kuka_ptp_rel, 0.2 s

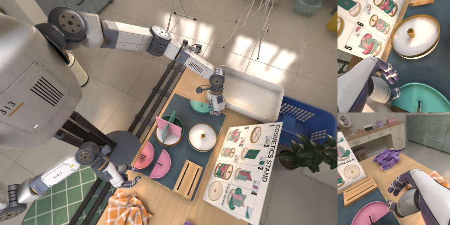R joints -8 21 -55 122 -45 -76 127, 387 -49 163, 55 45 -71, 63 -77 0, 17, tips 15 31 124, 24 63 125, 6 63 125, -10 40 66, -21 39 59. L joints 43 47 -56 50 90 -52 -54, 576 443 70, -16 13 -98, -75 63 20, 14, tips 15 -32 125, 24 -61 126, 7 -61 126, -10 -40 66, -22 -39 59. Torso joints 876. Camera 550 -33 922, -20 37 -91, 90 44 -1

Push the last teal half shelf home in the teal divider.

L: PTP_REL {A1 -0.15, A2 -0.39, A3 0.12, A4 -0.68, A5 0.16, A6 0.03, A7 -0.94}
L: GRIP(14.3)
